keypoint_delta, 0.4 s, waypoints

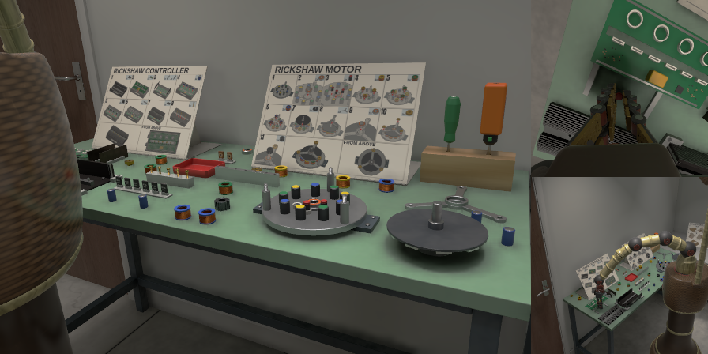R -718 327 1335, 0 100 1, 100 0 -4, 11. Base. Camera 361, -2 32 95, 100 5 0

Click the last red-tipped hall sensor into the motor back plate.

R508435495509500499489500500
